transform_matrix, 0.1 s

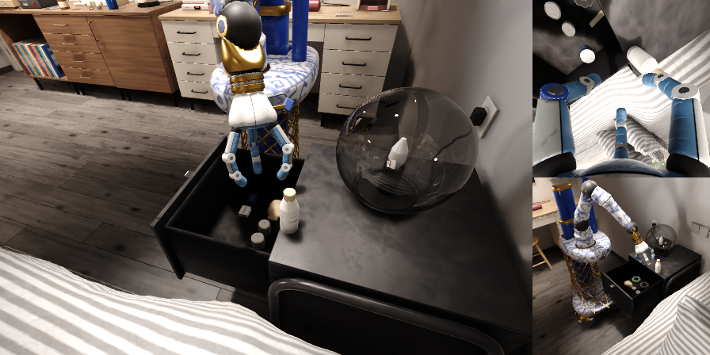R 531 216 338, 36 21 -91, 79 45 42, 67, tips 0 -41 146, 36 21 147, -36 21 146. Camera 889 367 668, -70 -27 -66, -32 95 -5
matrix: -0.496 0.790 0.359 0.531 0.868 0.449 0.212 0.216 0.006 0.417 -0.909 0.338; gripper: 0.067; thumb: 0.000 -0.041 0.146; index: 0.036 0.021 0.147; middle: -0.036 0.021 0.146

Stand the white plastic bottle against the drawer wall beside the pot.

matrix: -0.501 0.790 0.354 0.542 0.865 0.451 0.217 0.254 0.012 0.415 -0.910 0.357; gripper: 0.068; thumb: 0.000 -0.042 0.146; middle: -0.037 0.022 0.147
